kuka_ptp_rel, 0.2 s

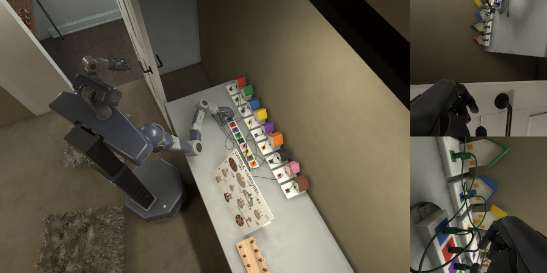R joints 32 39 -61 64 -26 -80 37, 580 -370 89, -17 -66 -73, 93 -36 12, 13, tips 18 27 106, 17 67 108, 7 43 75, -10 40 66, -22 40 58. L joints 72 44 -35 125 66 -100 -60, 421 330 353, 55 32 -77, -50 87 0, 12, tips 17 -28 107, 17 -66 108, 6 -43 75, -10 -40 66, -21 -39 59. Torso joints 616. Base. Camera -221 -742 1607, 36 26 -89, 54 -84 -3

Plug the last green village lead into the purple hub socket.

R: PTP_REL {A1 -1.64, A2 0.82, A3 0.46, A4 0.70, A5 0.59, A6 -2.09, A7 -0.28}
R: GRIP(12.4)
R: SET_index({index_x 0.1, index_y -1.1, index_z 0.8})
R: SET_little({little_x 0.0, little_y -1.1, little_z 1.1})
L: PTP_REL {A1 -0.05, A2 0.04, A3 -0.02, A4 0.04, A5 -0.03, A6 -0.01, A7 0.08}
